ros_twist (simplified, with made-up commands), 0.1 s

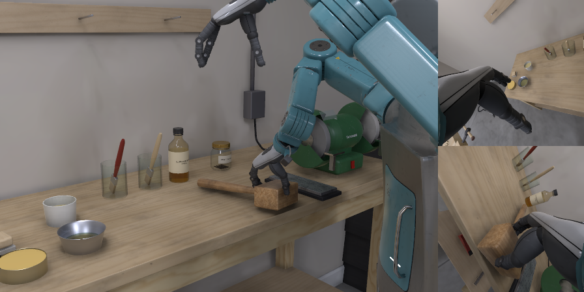R 368 -325 959, -23 -26 -94, 86 -51 -7, 68, tips 16 6 125, 21 89 126, 4 89 126. L 466 -86 1310, 0 0 -100, -100 0 0, 96, tips 15 12 123, 21 -106 124, 4 -106 125. Camera 409 882 1373, 8 -97 -24, -100 -8 0

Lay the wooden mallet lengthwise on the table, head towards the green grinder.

right_twist: {linear: {x: 0.032, y: -0.001, z: 0.110}, angular: {x: -0.02, y: 0.01, z: 0.38}}
right_gripper: {position: 0.053}
right_thumb: {thumb_x: 0.000, thumb_y: 0.000, thumb_z: 0.000}
right_index: {index_x: 0.000, index_y: 0.000, index_z: 0.000}
right_middle: {middle_x: 0.000, middle_y: 0.000, middle_z: 0.000}
left_twist: {linear: {x: 0.000, y: 0.000, z: 0.000}, angular: {x: 0.00, y: 0.00, z: 0.00}}
left_gripper: {position: 0.096}
left_thumb: {thumb_x: 0.000, thumb_y: 0.000, thumb_z: 0.000}
left_index: {index_x: 0.000, index_y: 0.000, index_z: 0.000}
left_middle: {middle_x: 0.000, middle_y: 0.000, middle_z: 0.000}
